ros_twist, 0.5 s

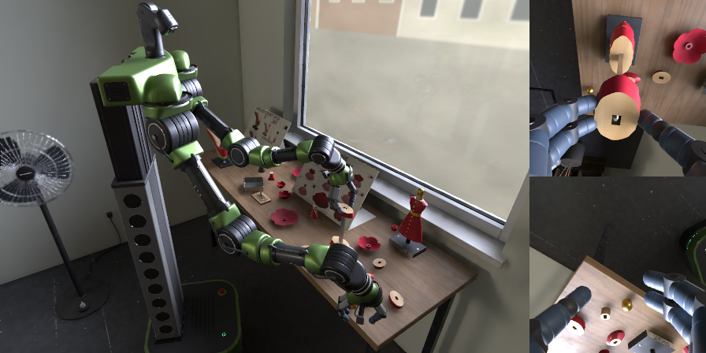R 567 -624 945, 7 15 -99, -91 42 0, 52, tips 0 -35 146, 12 33 146, -12 34 147. L 639 -281 1075, 10 -30 -95, 92 39 -3, 37, tips 0 27 145, 12 -27 146, -12 -27 146. Base. Camera 230 -1175 1737, 12 86 -49, 99 -15 -2

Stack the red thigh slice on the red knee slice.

right_twist: {linear: {x: 0.000, y: 0.000, z: 0.000}, angular: {x: 0.00, y: 0.00, z: 0.00}}
right_gripper: {position: 0.052}
right_thumb: {thumb_x: 0.000, thumb_y: 0.000, thumb_z: 0.000}
right_index: {index_x: 0.000, index_y: 0.000, index_z: 0.000}
right_middle: {middle_x: 0.000, middle_y: 0.000, middle_z: 0.000}
left_twist: {linear: {x: 0.000, y: 0.000, z: -0.215}, angular: {x: 0.00, y: 0.00, z: 0.00}}
left_gripper: {position: 0.022}
left_thumb: {thumb_x: 0.000, thumb_y: 0.000, thumb_z: 0.000}
left_index: {index_x: 0.000, index_y: 0.000, index_z: 0.000}
left_middle: {middle_x: 0.000, middle_y: 0.000, middle_z: 0.000}
cmd_vel: {linear: {x: 0.000, y: 0.000}, angular: {z: 0.000}}
